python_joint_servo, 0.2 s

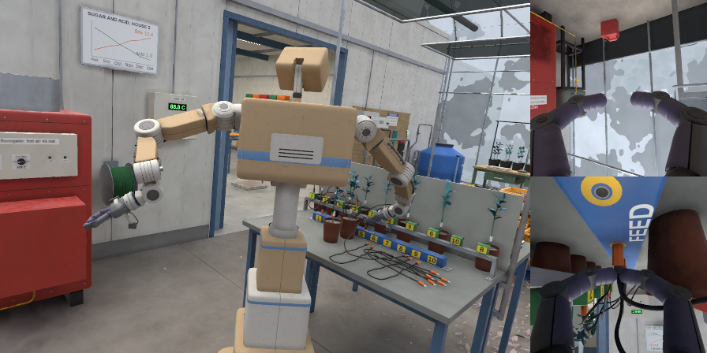R joints 14 52 -34 41 -33 38 -63, 395 -491 80, 66 46 -59, -53 85 6, 1, tips 0 -10 132, 0 8 133. L joints -48 67 -100 89 70 -74 78, -276 680 211, -18 84 -51, -98 -21 0, 25, tips 0 21 130, 0 -20 131. Torso joints 678. Base. Camera -1373 182 625, 98 -6 -18, -4 -99 9
right.servo_j([0.245, 0.907, -0.594, 0.707, -0.584, 0.670, -1.105])
right.gripper.move(0.001)
right.move_thumb(0.000, -0.010, 0.132)
right.move_index(0.000, 0.008, 0.133)
left.servo_j([-0.831, 1.176, -1.745, 1.545, 1.230, -1.284, 1.354])
left.gripper.move(0.025)
left.move_thumb(0.000, 0.021, 0.130)
left.move_index(0.000, -0.020, 0.131)
torso.move(0.678)
base.move(0.000, 0.000, 0.000)

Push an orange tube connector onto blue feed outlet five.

right.servo_j([0.148, 0.956, -0.508, 0.795, -0.587, 0.667, -1.092])
right.gripper.move(0.071)
right.move_thumb(0.000, -0.049, 0.145)
right.move_index(0.000, 0.045, 0.145)
left.servo_j([-0.832, 1.177, -1.742, 1.545, 1.225, -1.283, 1.357])
left.move_thumb(0.000, 0.021, 0.131)
left.move_index(0.000, -0.021, 0.131)
